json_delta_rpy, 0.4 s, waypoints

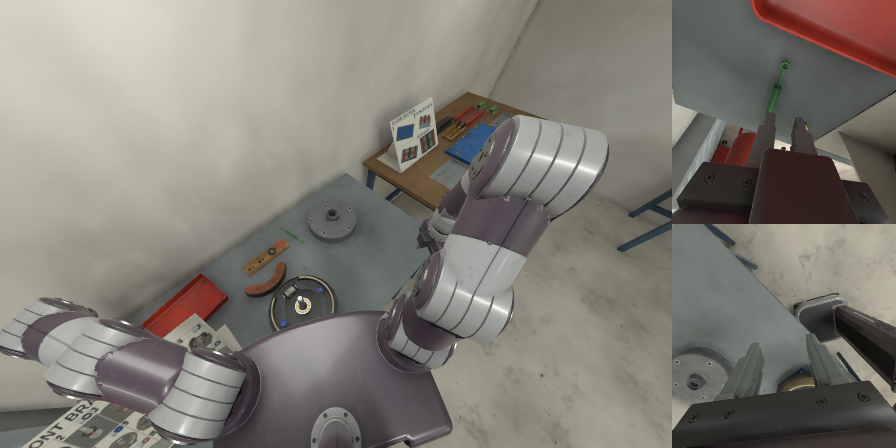R 262 -359 312, 0 0 -100, -100 8 0, 54. L 254 667 69, -27 25 -93, -65 -76 -1, 23. Base. Camera 13 -16 913, 57 -15 -81, -25 -97 0

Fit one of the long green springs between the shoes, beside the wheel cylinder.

{"right": {"position": {"x": 0.1, "y": 0.3, "z": 0.1}}, "left": {"position": {"x": -7.2, "y": 36.5, "z": -10.7}, "rotation": {"roll": 3.9, "pitch": 5.5, "yaw": -9.3}}, "base": {"forward": 0.0, "left": 0.1, "turn_left": 0.0}}
